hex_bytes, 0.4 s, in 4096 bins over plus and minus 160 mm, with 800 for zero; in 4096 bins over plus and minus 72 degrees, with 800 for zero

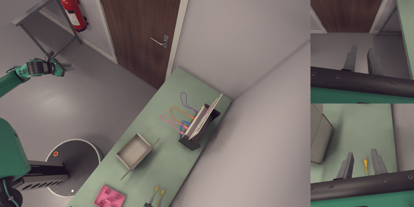R 59 1190 -158, 33 67 66, 89 1 -45, 36. L -490 968 605, 51 71 49, 69 1 -72, 23. Base. Camera 1396, 4 93 36, 100 -4 0

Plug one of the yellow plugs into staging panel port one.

553810A5C7FA7D4809AB3800800800800800800CB5800800800
